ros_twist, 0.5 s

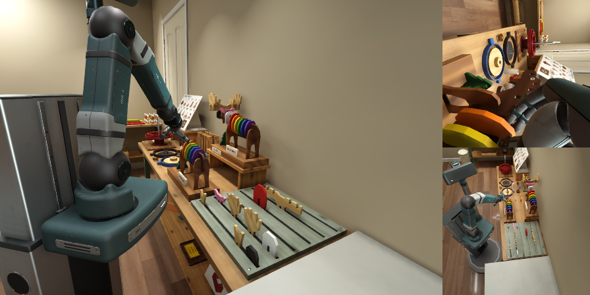R 82 530 1007, 50 46 -74, -66 75 2, 16, tips 15 30 125, 24 62 126, 7 61 126. Base. Camera 436 -434 1254, -18 95 -26, 98 20 3

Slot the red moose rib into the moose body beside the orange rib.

twist: {linear: {x: 0.003, y: 0.004, z: 0.046}, angular: {x: 0.00, y: 0.00, z: 0.00}}
gripper: {position: 0.024}
thumb: {thumb_x: 0.000, thumb_y: -0.008, thumb_z: 0.000}
index: {index_x: 0.000, index_y: 0.006, index_z: 0.000}
middle: {middle_x: 0.000, middle_y: 0.010, middle_z: 0.000}
cmd_vel: {linear: {x: 0.000, y: 0.000}, angular: {z: 0.000}}
